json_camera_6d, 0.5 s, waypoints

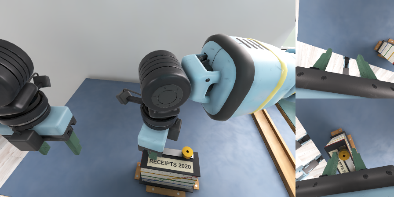R 20 122 362, -1 71 70, 31 -66 68, 36. L -202 116 333, 1 72 69, 100 1 -2, 66. Base. Head 0 44. Camera 1236, 0 -72 -69
{"right": {"position": [0.020, 0.122, 0.362], "rotation": [-0.949, -0.226, 0.219, 0.315, -0.664, 0.679], "gripper": 0.036}, "left": {"position": [-0.202, 0.116, 0.333], "rotation": [0.016, -0.692, 0.722, 1.000, 0.006, -0.017], "gripper": 0.066}, "base": [0.000, 0.000, 0.000], "head": [-0.002, 0.768]}

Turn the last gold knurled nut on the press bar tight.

{"right": {"position": [0.020, 0.121, 0.362], "rotation": [-0.679, -0.517, 0.521, 0.734, -0.475, 0.485], "gripper": 0.020}, "left": {"position": [-0.202, 0.116, 0.333], "rotation": [0.016, -0.692, 0.722, 1.000, 0.006, -0.017], "gripper": 0.066}, "base": [0.000, 0.000, 0.000], "head": [-0.002, 0.768]}
